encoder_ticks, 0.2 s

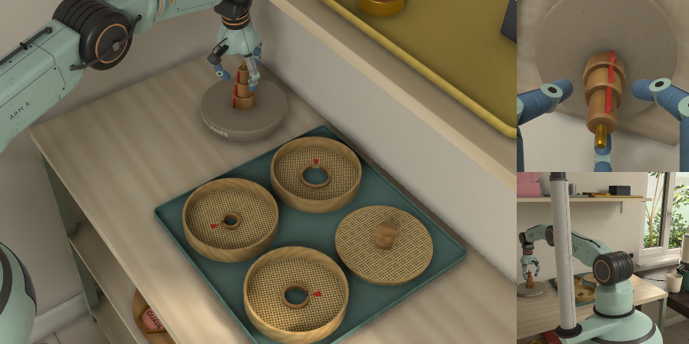R joints -14 68 34 -3 67 -65, 705 173 114, 11 0 -99, 16 99 2, 63, tips 0 -40 147, 34 20 147, -34 19 147. Torso joints 309. Base. Camera -1 -855 1122, 40 55 -73, 81 -59 0
1887,2822,2434,2013,2807,1303,63,0,-40,147,34,20,147,-34,19,147,309,0,0,2048

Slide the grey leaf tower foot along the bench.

1887,2840,2441,2013,2781,1304,49,0,-34,146,29,17,146,-29,16,146,309,0,0,2048
